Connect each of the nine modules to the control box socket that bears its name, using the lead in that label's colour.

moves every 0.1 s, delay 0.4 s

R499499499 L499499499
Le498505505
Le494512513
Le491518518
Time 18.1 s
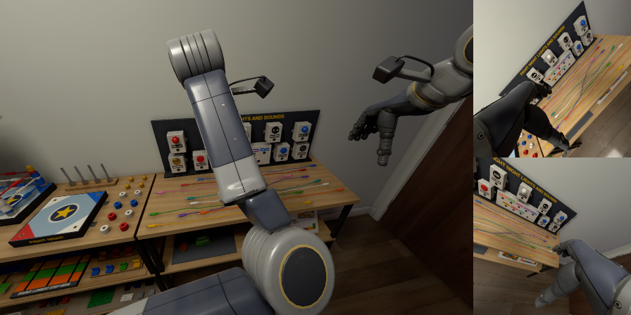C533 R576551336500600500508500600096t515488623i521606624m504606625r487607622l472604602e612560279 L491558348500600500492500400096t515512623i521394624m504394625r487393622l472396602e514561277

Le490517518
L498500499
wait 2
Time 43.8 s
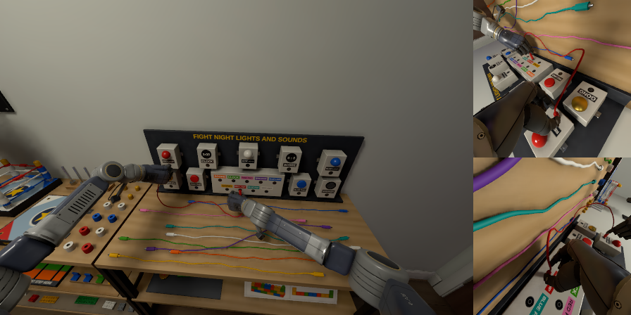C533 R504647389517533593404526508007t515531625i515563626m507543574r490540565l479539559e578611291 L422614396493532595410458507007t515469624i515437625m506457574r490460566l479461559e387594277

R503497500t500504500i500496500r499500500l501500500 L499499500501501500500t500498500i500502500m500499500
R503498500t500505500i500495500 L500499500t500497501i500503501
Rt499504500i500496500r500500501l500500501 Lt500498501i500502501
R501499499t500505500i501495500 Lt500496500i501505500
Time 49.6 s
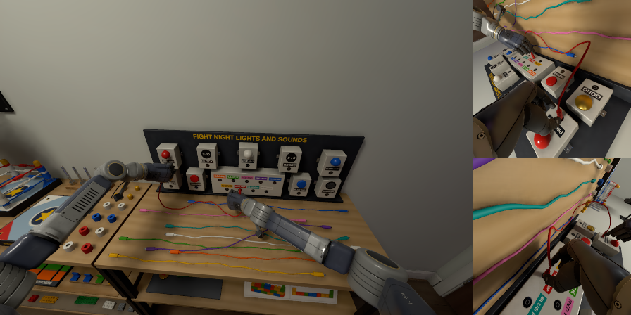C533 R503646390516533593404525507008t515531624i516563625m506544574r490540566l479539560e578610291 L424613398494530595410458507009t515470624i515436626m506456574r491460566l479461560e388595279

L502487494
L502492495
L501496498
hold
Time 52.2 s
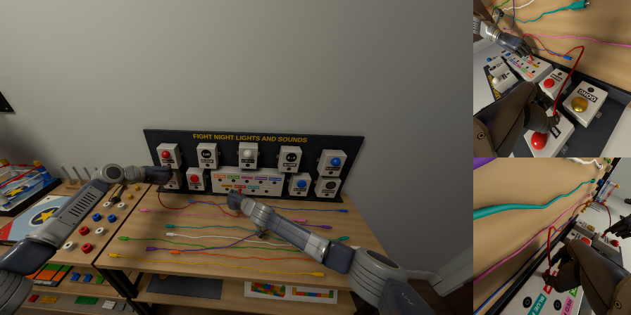C533 R503646390516533593404525507008t515531624i516563625m506544574r490540566l479539560e578610291 L422615396493530595410457507000t515465624i516443626m506457574r491460566l479461560e387596277

Lt500494498i501506498m500500497
Lt501495499i501505499m500500497r500500497l501500497
Lm500500497r499499498
Lm500500497l500499498
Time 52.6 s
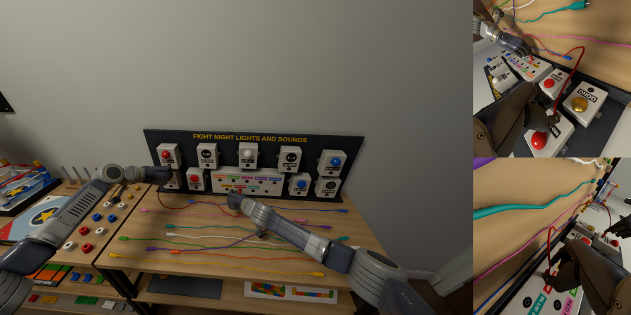C533 R503646390516533593404525507008t515531624i516563625m506544574r490540566l479539560e578610291 L422615396493530595410457507000t515464624i516445625m506456573r491460565l479461559e387596277

Lt500495499r500499499
hold
L501500500
L501500502
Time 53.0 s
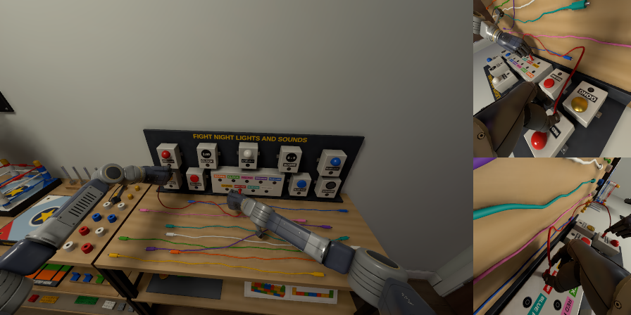C533 R503646390516533593404525507008t515531624i516563625m506544574r490540566l479539560e578610291 L422615396493530595410457507000t515463624i516445626m506456569r490459561l479460555e387596277

L502498504501500500500
L502496507
L503495511
L503494514502499500500i501506498r499500499
L503494513t499494498m500500499l500500499
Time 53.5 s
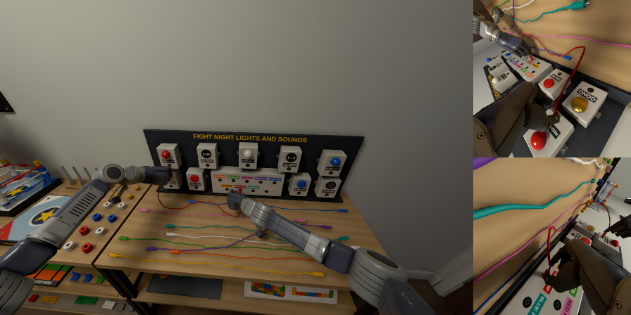C533 R503646390516533593404525507008t515531624i516563625m506544574r490540566l479539560e578610291 L422615397493530595410457507000t515463624i516445626m506456568r490459561l479460555e388596277

L502495511t498493498i500507498m500500498r500499498l500499498
L501499505500500501500t499492498m500499498r500499498
L500499502m500499498r500499498
L501499501500500500500l500500499e499496501
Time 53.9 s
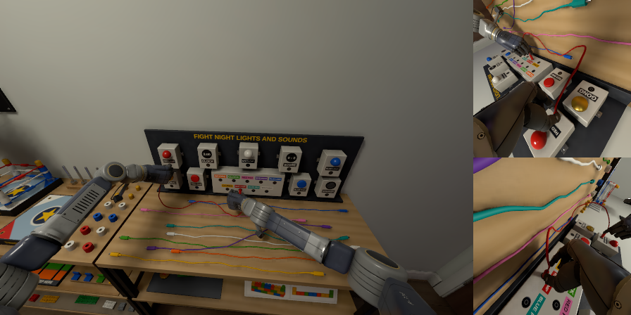C533 R503645391516532593404525507008t515531624i516563625m506544574r490540566l479539560e578610293 L423614399493530595410458507000t517464625i517446625m506456568r490459561l479460555e389596281

L501499502m500500499
hold
hold
L501499500
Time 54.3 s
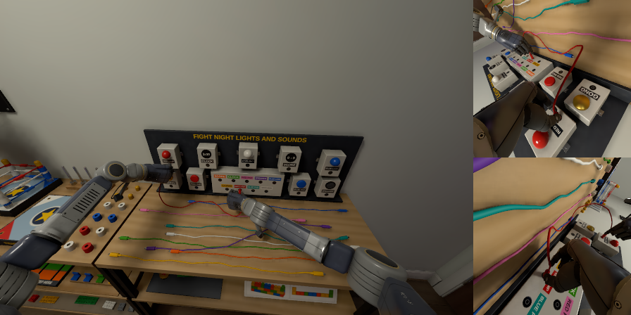C533 R503646391516533593404525507008t515531624i516563625m506544574r490540566l479539560e577609292 L423614398493530595410457507000t516464625i516447626m506455566r490458558l478459553e388595279

L501499498500501500500t499491497i501507497
L502499498t500494498i501503498m500501502r500500501l501500501
Lt500500499i500496499m500501505r500502503l500500502
Lt499504499i499491500m500501507r500502507l501502506
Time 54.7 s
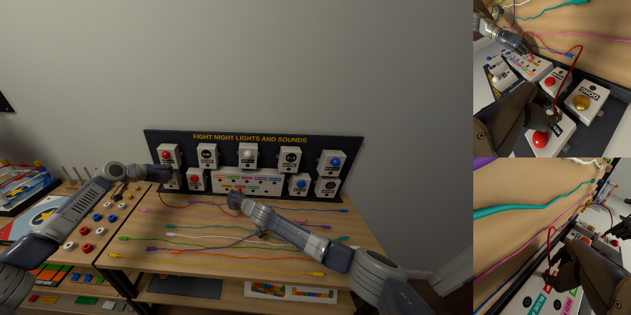C533 R503646391516533593404525507008t515531624i516563625m506544574r490540566l479539560e578610292 L423614398493530595410457507000t516464625i516446626m506455565r490458558l478459553e388595279

L502499498t499505500i498491501
L501499498t499505500i499494501m500501503r500500504
R500498497500501500500 L501498497500499500500t500502500m500500502r500500502l500500502
R496493489500504501500 L503491489500495498500
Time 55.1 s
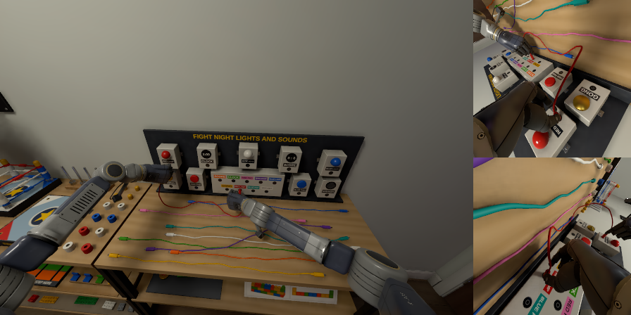C533 R503646390516533593404525507008t515531624i516563625m506544574r490540566l479539560e578610291 L423614397494530595410457508000t516465624i517445625m506456569r490459560l478459554e388595278

R494486481500507502500 L506485480501491497500
R499485473501509504500e497521484 L506487473501489493500
R507487470502511506500 L506492470502488489500e489502473
R518490472502512507500 L505496472502488487500e493508473
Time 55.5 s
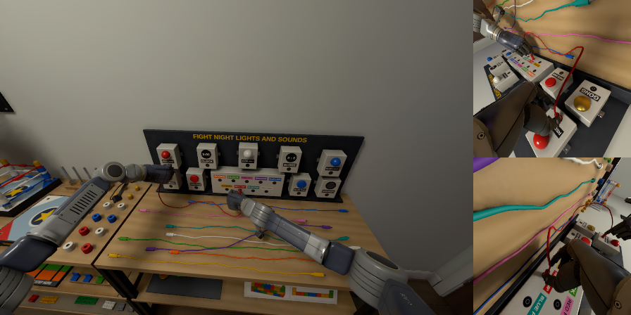C533 R503646389517533593404525509008t515531624i516563625m506544574r490540566l479539560e577610291 L423614396493531595410458507008t515470624i515437626m506457574r490460566l479461559e387595277

R526492475502511507500 L504497475502489486500
R531495477502510508500 L504499479502490485500
R533496480502511508500 L504499481502490485500
R536496484502512508500 L505498485502489486500
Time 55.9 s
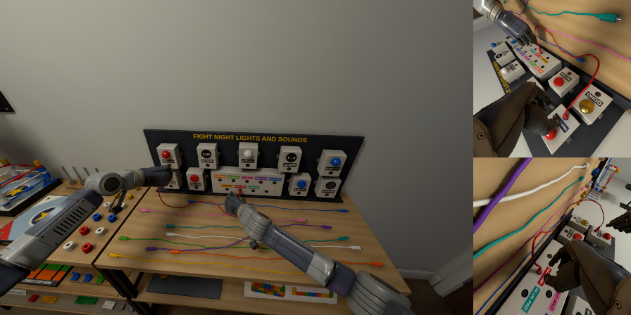C533 R505639377529533590405517525008t515531624i516563625m506544574r490540566l479539560e577622280 L425609384479530593405472488008t515470624i515437626m506457574r490460566l479461560e382595265

R540497488502513508500 L506499490502488487500
R544498493502515507500 L508502497502487488500
R548499498501516507500 L511506501502486490500
R549500501501517507500 L512510504501486492500
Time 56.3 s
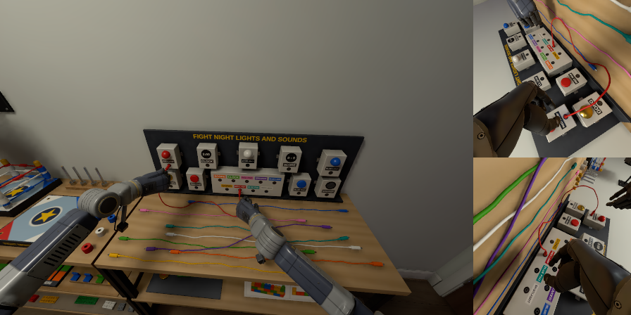C533 R520638368539535585409504540008t515531624i516563625m506544574r490540566l479539560e579632263 L426609376472533590404494472008t515470624i515437626m506457574r490460566l479461560e384606256

R550500502501517506500e496504488 L512514505501486494500
R550500503500517505500e499502494 L512516505501486495500
R551500504500517504500e500501498 L512517505500486495500
R550500504501517504500e501500501 L512517506500486496500
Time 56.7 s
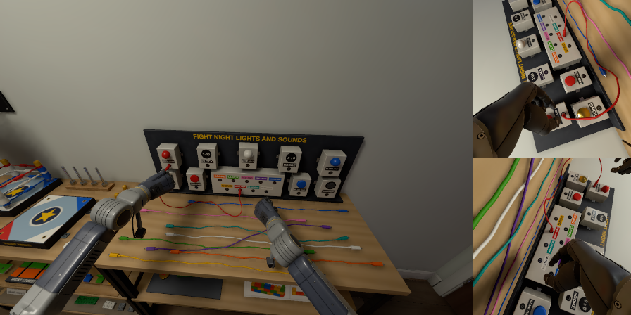C533 R540637367554539575421493561008t515531624i516563625m506544574r490540566l479539560e575638251 L430611376460537584412510453008t515470624i515437626m506457574r490460566l479461560e398623257

R550500504501517504500e504498504 L512518506500486496500
R550500504500516505500 L513519506500486496500
R550499505500516505500 L513519507501486496500
R550500505500517504500 L512520508500486497500
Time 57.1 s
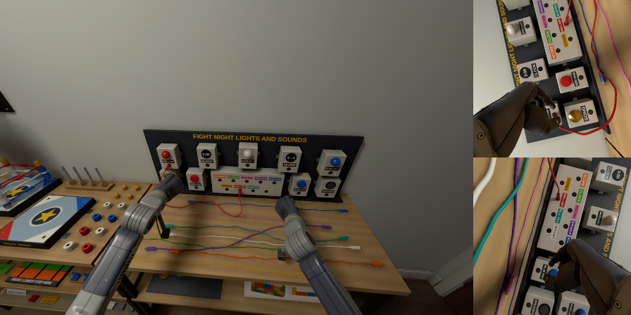C533 R560638368567542561437489577008t515531624i516563625m506544574r490540566l479539560e575638249 L433618378448540575423516438008t515470624i515437626m506457574r490460566l479461560e412632259

R550500506500517504500 L512520508500486497500
R550500507500517504500 L512520509500486496500
R549501507499517504500 L512521510499485496500
R545502508498516504500 L511521511497484497500
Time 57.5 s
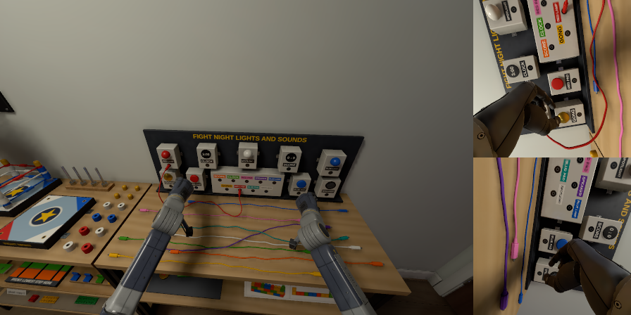C533 R585638369578548541462484591008t515531624i516563625m506544574r490540566l479539560e578636253 L439629381435545561441520422008t515470624i515437626m506457574r490460566l479461560e427637264

R539503510497515504500e512482527 L510521513495484497500
R532507512496514503500 L508520514494484497500
R525512512496512503500 L507518514493485497500
R517516510496508503500 L505514512492487496500
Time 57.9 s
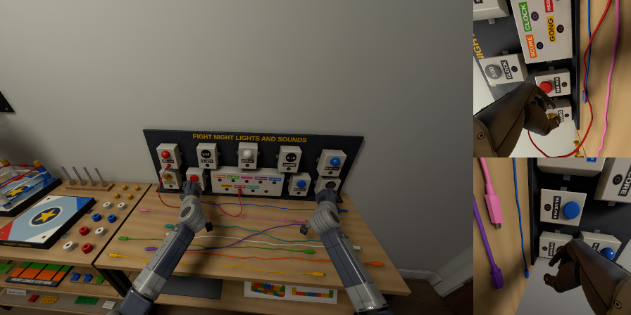C533 R605639371582553522484484597008t515531624i516563625m506544574r490540566l479539560e581633259 L443637385426549546458521412008t515470624i515437626m506457574r490460566l479461560e432636271

R511517508497505502500 L502509510493491496500
R505511504498503501500 L501504505496495497500
hold
hold
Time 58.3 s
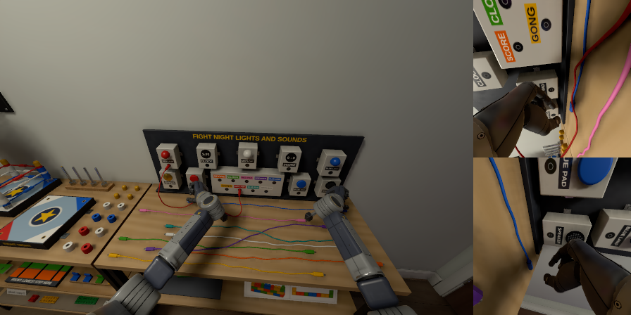C533 R618644376581558502505490599008t515531624i516563625m506544574r490540566l479539560e584626270 L447646390420556523481513403008t515470624i515437626m506457574r490460566l479461560e438629286

L499499498500501500500
L499499499
hold
hold
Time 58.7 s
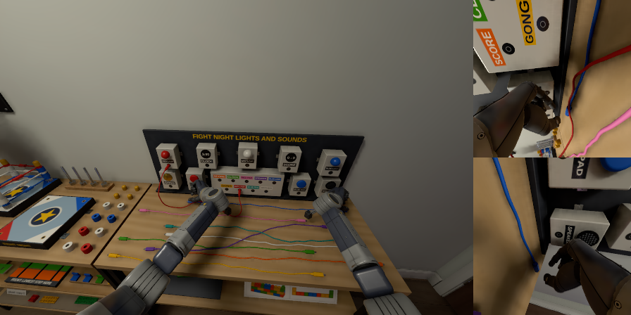C533 R620648377580559497509493599008t515531624i516563625m506544574r490540566l479539560e583623275 L447648392421559514488508401008t515470624i515437626m506457574r490460566l479461560e443624292

hold
R499498500 L499499499
L498499499
R499499500
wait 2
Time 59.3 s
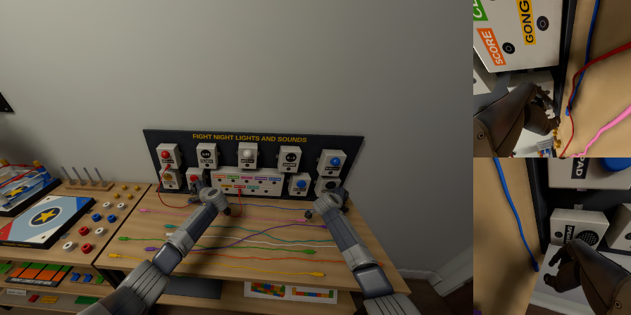C533 R620648378581559497509493599008t515531624i516563625m506544574r490540566l479539560e583623275 L447648392421559515488508401008t515470624i515437626m506457574r490460566l479461560e442624292

hold
L493501492500496500500
L486502485500491500500
L481505482500489500500
L481508483500489500500
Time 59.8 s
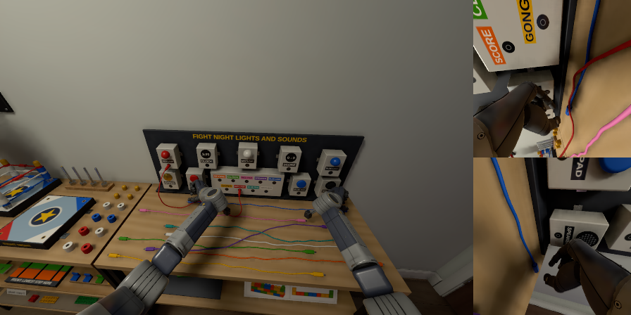C533 R620648378581559498509492599008t515531624i516563625m506544574r490540566l479539560e583623275 L447648392421559515488508401008t515470624i515437626m506457574r490460566l479461560e442624292

L488511488500492500500
L495513495
L499514498
L500513499
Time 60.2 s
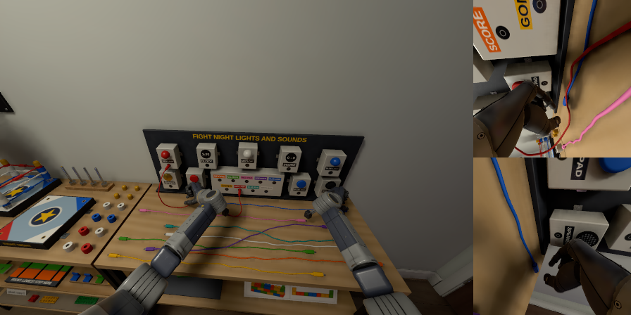C533 R620648378581559498509492599008t515531624i516563625m506544574r490540566l479539560e583623275 L441650386420560505500508400008t515470624i515437626m506457574r490460566l479461560e441626290

L500507499
hold
hold
L499501499t502496501i500506500
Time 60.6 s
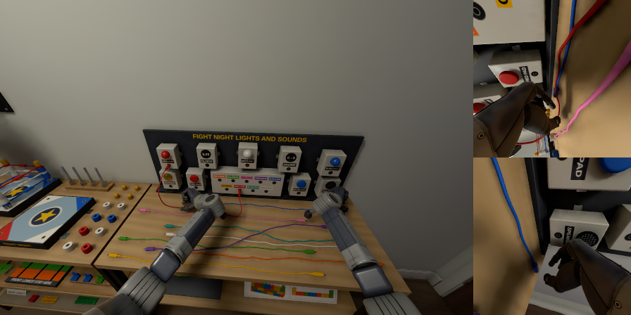C533 R620648378581559498509493599008t515531624i516563625m506544574r490540566l479539560e583623275 L438656384420559501505508400008t515470624i515437626m506457574r490460566l479461560e442627289

hold
Lt503495500i501506500
Lt503493500i501506500
Lt503493500i501507500
Lt502494500i501508499
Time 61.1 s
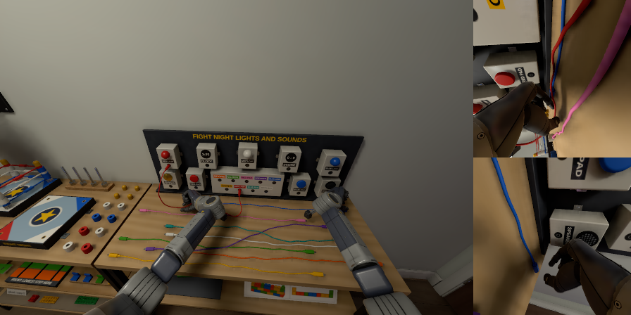C533 R620648378581559498509492599008t515531624i516563625m506544574r490540566l479539560e583623275 L439657384419559501505508400007t513469624i515438626m506457574r490460566l479461560e442627289

Lt502493500i501509498
Lt502491499
Lt502492499i501503499
Lt502491497i501509497r500500499l500500499
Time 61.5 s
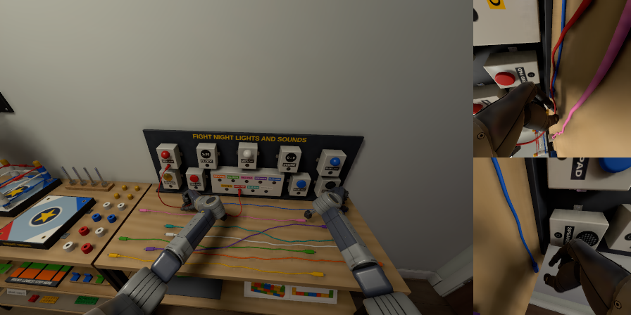C533 R620648378581559498509492599008t515531624i516563625m506544574r490540566l479539560e583623275 L439657384419559501505508400000t513463625i516445627m506457574r490460566l479461560e442627289

Lt503486495i503515495m500500497r500500497l500500497
Lt503481493i503519493l501500497
Lm500500497r500500497
Lt501481493m500500497r500500497l501499498
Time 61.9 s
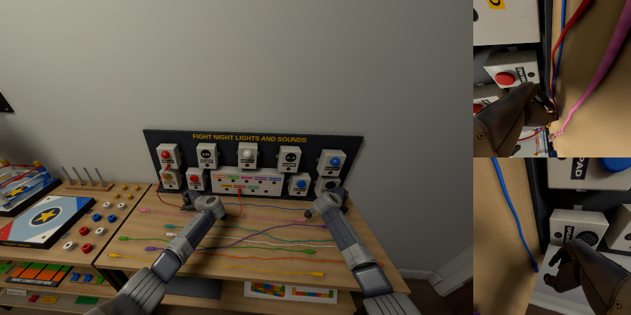C533 R620648378581559498509492599008t515531624i516563625m506544574r490540566l479539560e583623275 L439657384419559501505508400000t513461626i516446626m506457574r490460566l479461560e442627289

Lm500500497r500500497l501500498
Lm500500497r500500497l500500498
L502510497t498479492m500500497r500500497l500500498
L500508495m500500497l500500498
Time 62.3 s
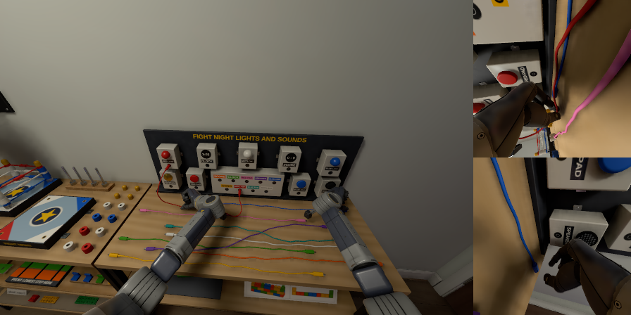C533 R620648378581559498509492599008t515531624i516563625m506544574r490540566l479539560e583623276 L438655385419559502505510401000t519462626i524449626m506456571r490460563l479461557e442627290

L496504491m500500497r500499498l500499498
L492501487
L487499485m500499498l500499499
R499498498 L486498486r499499499l500499499
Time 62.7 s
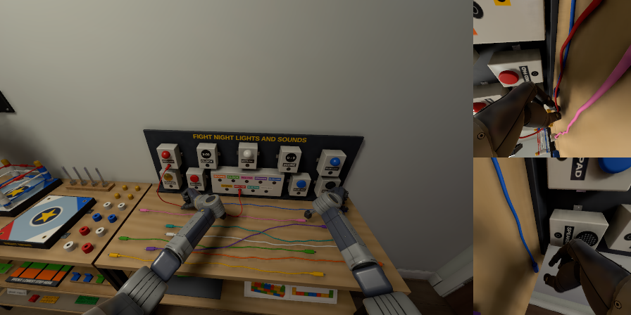C533 R620648378581559498509492599008t515531624i516563625m506544574r490540566l479539560e583623276 L438655385419558502505510401000t519462626i525449626m506456567r490460559l479460554e442627290

L486497487t497479493m500499499
L490497491t497482494i494514494
Lt496492497i491503498m500501505r500500502l500500502
L500499499t497505499i491491500m500500506r500501506l500501503
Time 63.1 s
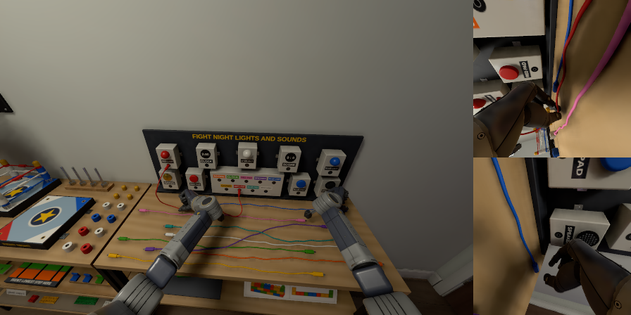C533 R620648378580559498509493599008t515531624i516563625m506544574r490540566l479539560e583623275 L435654381420559501505509400000t520462626i526450626m506456564r490459558l479459552e439629285

Lt500509499i495488500m500502508l501502507
Lt502510499i497488499m500500507
Lt501506500m500501504r500500502
Lt500502500i499498500m500500502r500500502l500500502
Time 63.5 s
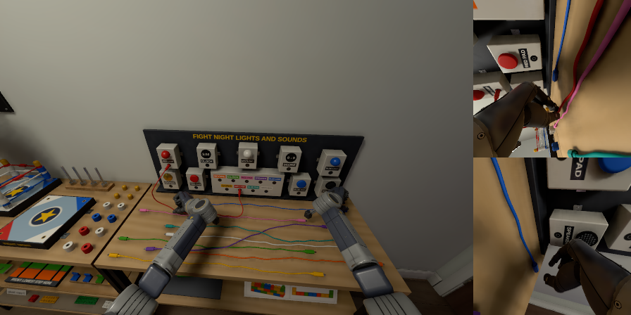C533 R620648378581559498509492599008t515531624i516563625m506544574r490540566l479539560e583623275 L431653377420560501505508400000t515460625i521449626m506456564r490459557l478459552e438632282

Li500500501m500500501r500500502
L502494499r500500502
L505484499
L512481503500501500500
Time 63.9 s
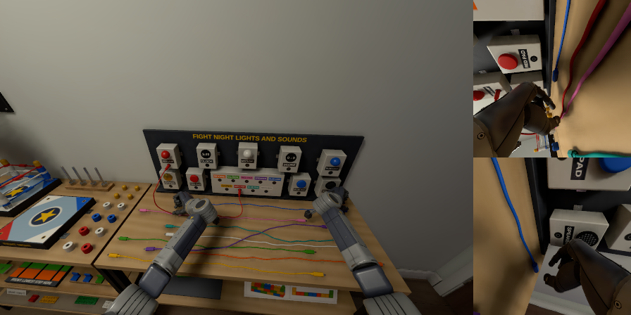C533 R620648378581559498509493599008t515531624i516563625m506544574r490540566l479539560e583623275 L432653377420559501505508400008t515469624i515437625m506457574r490460563l479461558e438632282

L520486509500503500500e504489517
L523493516500505500500
L522499523500508500500
L519503524500509500500
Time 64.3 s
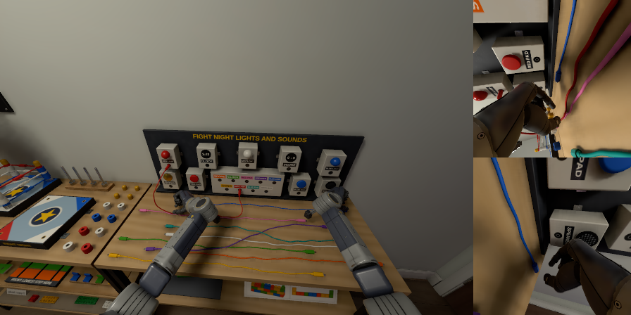C533 R620648378581559498509493599008t515531624i516563625m506544574r490540566l479539560e583623275 L433649377420559501505508400008t515470624i515437626m506457574r490460566l478461560e439630284

L515503522500509500500
L510502515500507499500
L504501506
L500500500501501500500
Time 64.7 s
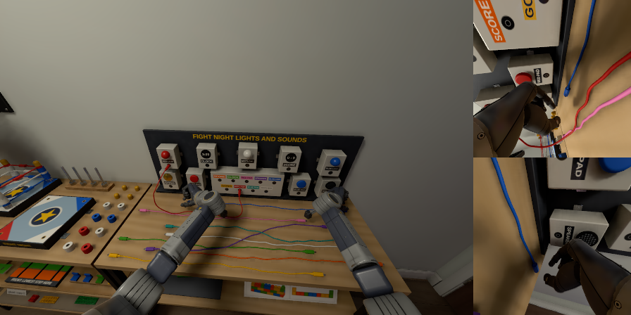C533 R620648378581559498509493599008t515531624i516563625m506544574r490540566l479539560e583623275 L442647384420559507497508400008t515470624i515437626m506457574r490460566l479461560e440627289

hold
hold
R500510499501499500500
R500520499 L500499499
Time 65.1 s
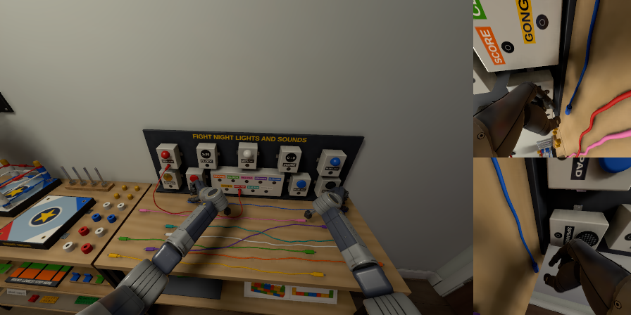C533 R620648378581559498509493599008t515531624i516563625m506544574r490540566l479539560e583623275 L447648392421559514488507401008t515470624i515437626m506457574r490460566l479461560e442624292

R500520498500499500500
R499513499
R499508499
R499504499
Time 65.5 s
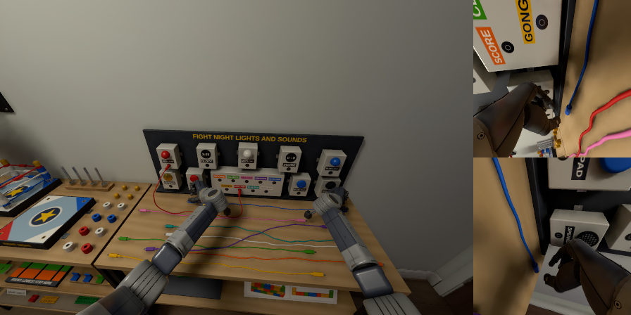C533 R620651378580559498508492599008t515531624i516563625m506544574r490540566l479539560e583624274 L447648392421559515488508401008t515470624i515437626m506457574r490460566l479461560e442624292

hold
hold
Rt503504500i500497500
Ri500496500
